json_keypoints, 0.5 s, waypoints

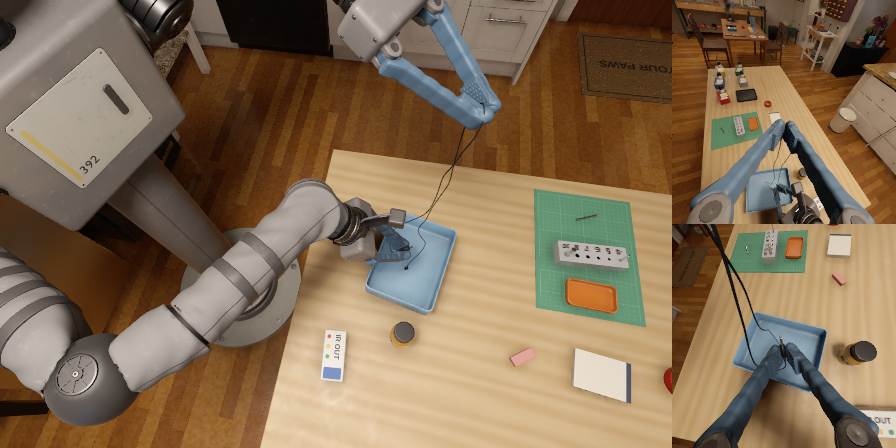R 611 146 947, 51 35 -79, 56 -83 0, 6. L 644 181 1321, 87 -8 -49, -10 -100 0, 0. Camera 671 -120 1637, -26 33 -91, 85 52 -5
{"right": {"points": [550.7, 104.8, 1042.0, 604.2, 156.9, 947.2, 618.7, 135.7, 947.1]}, "left": {"points": [539.6, 191.2, 1379.9, 642.9, 171.4, 1321.4, 644.8, 191.3, 1321.4]}}

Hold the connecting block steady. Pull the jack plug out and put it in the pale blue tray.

{"right": {"points": [554.7, 105.4, 1026.9, 608.5, 156.6, 932.1, 620.2, 140.2, 932.1]}, "left": {"points": [541.3, 191.4, 1366.9, 643.1, 171.4, 1305.7, 645.0, 191.3, 1305.6]}}
